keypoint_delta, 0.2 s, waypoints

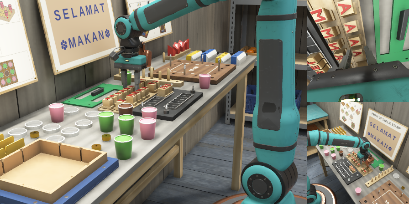R -88 419 1449, 0 100 0, -90 0 43, 39. Camera 455, 0 31 95, 100 1 0

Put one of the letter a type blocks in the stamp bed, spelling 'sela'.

R501502500498501499498500500
